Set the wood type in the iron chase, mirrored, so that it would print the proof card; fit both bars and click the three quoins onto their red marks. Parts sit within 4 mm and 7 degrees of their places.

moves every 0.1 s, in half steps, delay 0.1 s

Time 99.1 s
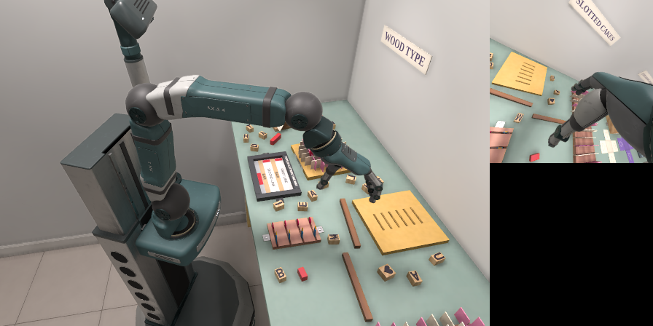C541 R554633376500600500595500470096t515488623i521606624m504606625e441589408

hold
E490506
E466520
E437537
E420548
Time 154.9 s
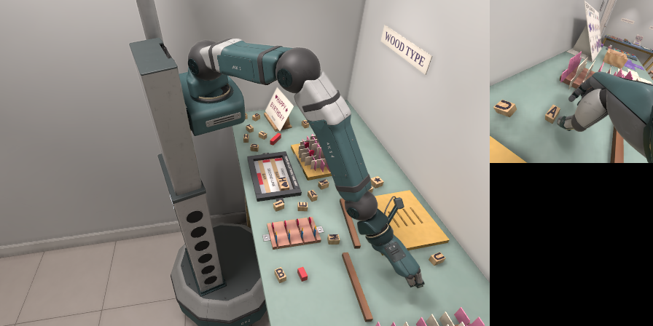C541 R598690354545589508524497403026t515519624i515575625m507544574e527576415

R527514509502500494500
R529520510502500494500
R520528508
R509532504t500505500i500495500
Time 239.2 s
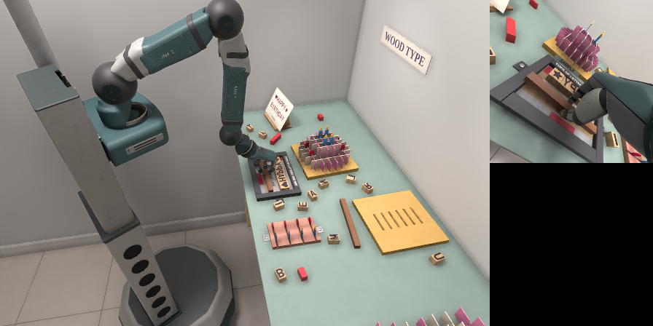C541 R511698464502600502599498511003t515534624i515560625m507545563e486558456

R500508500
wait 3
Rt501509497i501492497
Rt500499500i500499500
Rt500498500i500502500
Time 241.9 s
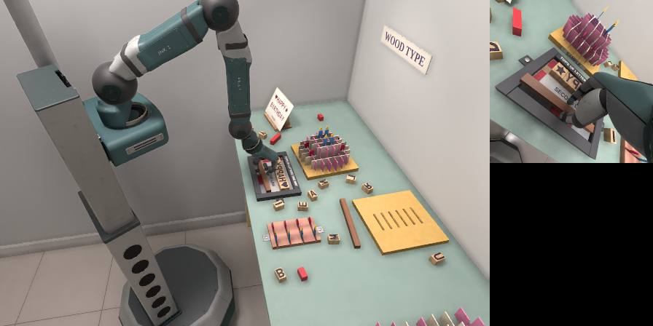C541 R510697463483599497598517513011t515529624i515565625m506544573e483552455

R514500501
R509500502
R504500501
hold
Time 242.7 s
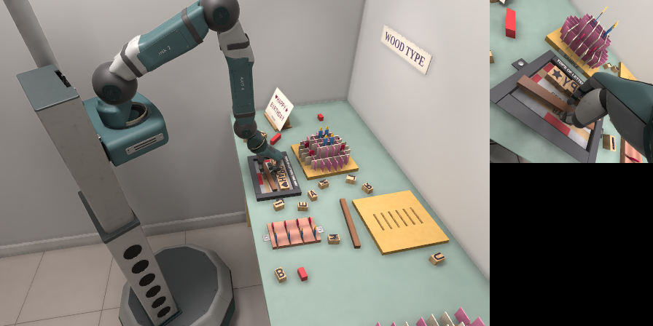C541 R513697463483599497598517513011t515529624i515565625m506543574e484553455

R493502509499490479500
R493504509499490479500t500504500i500496500
R494502508499490479500i500491500
R494500505498492483500t500504500i500496500
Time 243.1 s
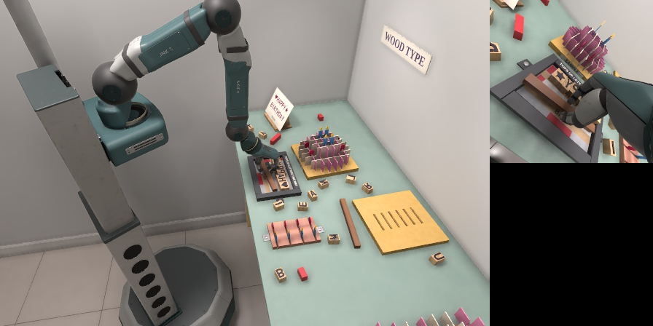C541 R512697465497600496598504519009t515530624i515564625m506543574e485555457

R496500505t500501500i500501500
R498502503500498497500t501506498i501495498
Rt501512496i502487496m500500497
Rt502517494i503482493
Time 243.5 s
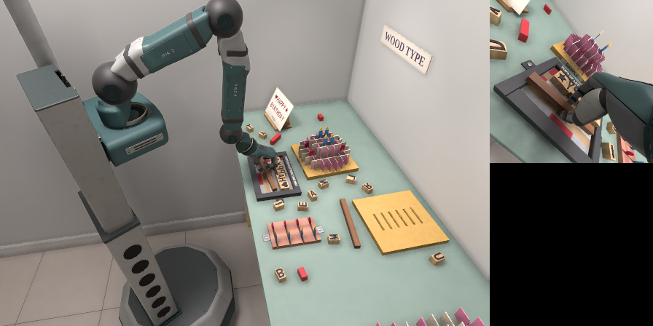C541 R512697465505600495597496523005t515532624i516561625m506543574e486558458

Ri503483494m500500497
Rm500500497
Rm500500497
Rm500500497
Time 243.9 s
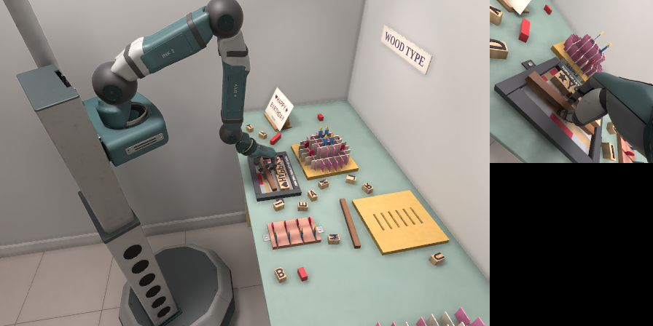C541 R512698466505600495597496523003t516533624i516560625m506544570e486558458

hold
R501498498503504500500m500500497
R501496496504508501500
R501496493506512502500m500500497
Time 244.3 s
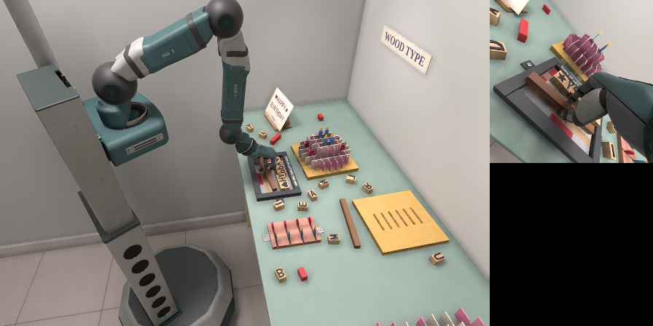C541 R512697465505600496598496522003t516533624i516560625m506544566e486558458

R500496490509516502500
R500498490509514502500
R501498493507512501500m500501498
hold
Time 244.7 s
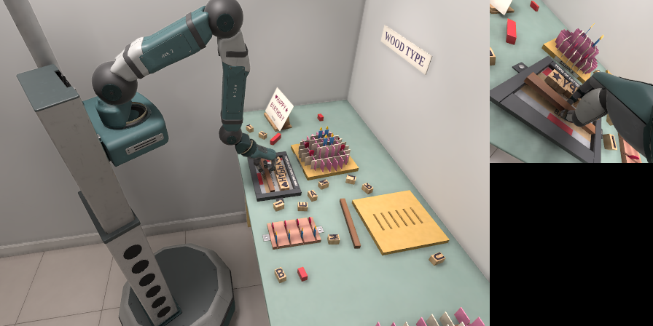C541 R512697464503600502599496512004t516533624i516560625m506544564e486557456

hold
hold
R501502496502504501500
R501504493504506501500
R502506494503506500500
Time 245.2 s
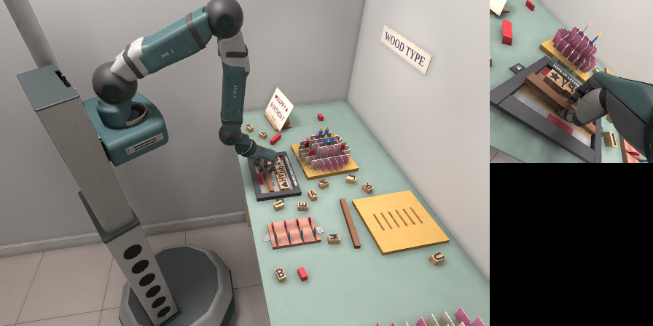C541 R512697463503600503600496509004t516533624i516560625m506545563e486557456

R500510497
R500510500
R500508500
R500504500
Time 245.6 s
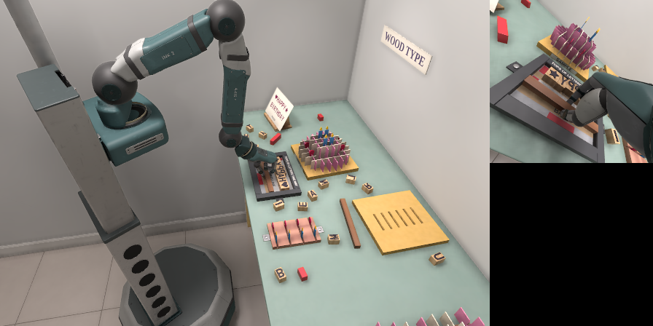C541 R512699463503600505600496506004t516533624i517560625m506545563e487559455

hold
hold
Rt501508498i501492497
Rt501500500i500499500
Rt500498500i500502500
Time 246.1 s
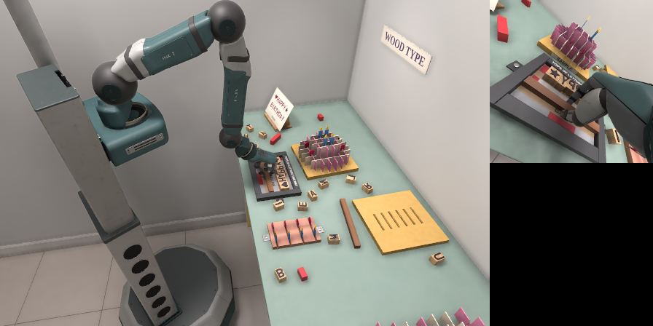C541 R512699463503600505600496506004t516533624i517560625m506545563e487560455

Rt500498500i500503500
hold
Rt500499500i500501500
R500494500
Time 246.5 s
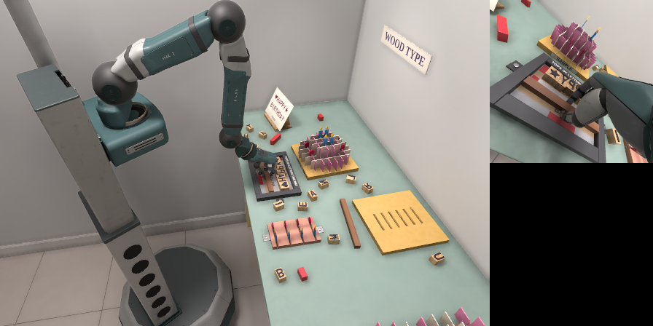C541 R512699463503600505600496506008t516531624i517563625m506545563e487560455

R498480499499500502500i500501500m500499503
R490472500498498506500i499501500m500499507
R478474498495494516500t500499500i499502500m500499508
R468484498492492524500t499498500m500500505
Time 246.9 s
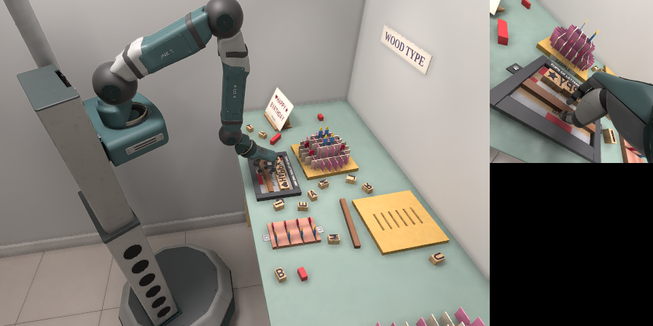C541 R511696462502600504600498507009t516530624i516564625m506544566e485556455

R462496496490490525500
R470508497491492521500m500500502
R484518498496496512500m500500502
R500520500m500500502
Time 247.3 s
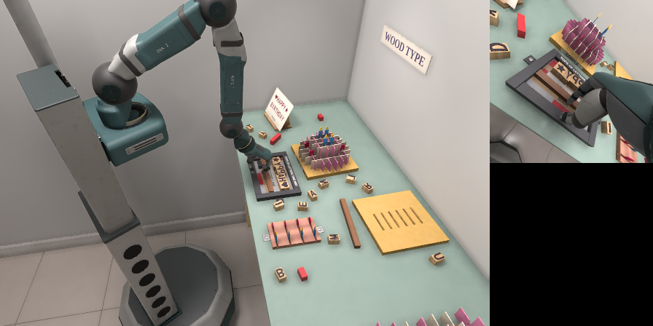C541 R504694462487599498598513512011t515528624i516565625m506543571e482550455

R512512501m500500502
R516502502m500500502
R520498503500500500500
R523500503
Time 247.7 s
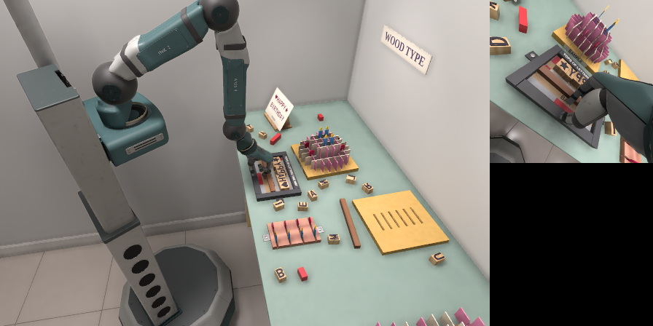C541 R505697462483599497598517513011t515528624i516565625m506543573e483552455

R525500504
R525500504
R523500503
R520500503i499500500
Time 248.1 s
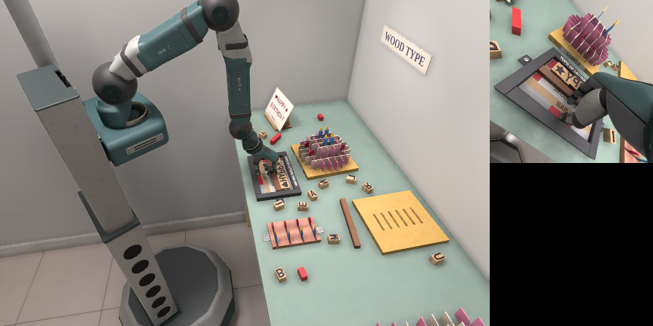C541 R510697462483599497598517513011t515528624i516565625m506543574e483552455

R514500501
R510500500
hold
hold
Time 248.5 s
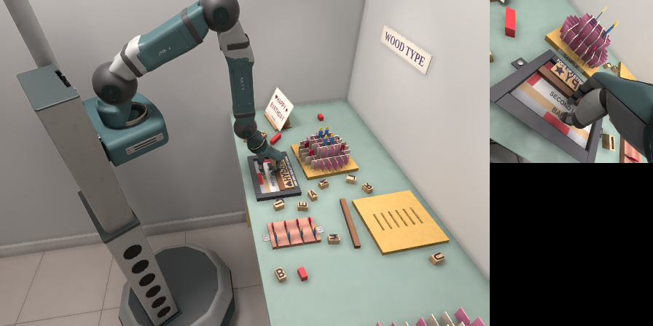C541 R513697463483599497598517513011t515528624i515565625m506543574e484553455

hold
R494496501
R490492500i500501501
R494482498
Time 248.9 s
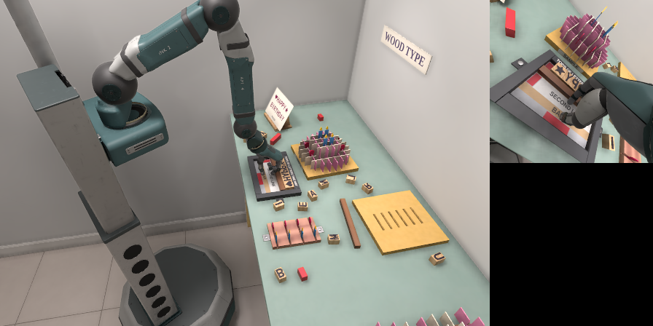C541 R513697463483599497598517513011t515528624i515565625m506543574e484553455

R501468493500502500500
R510450477501510498500i500499499
R519438456505520496500
R526444437506528495500
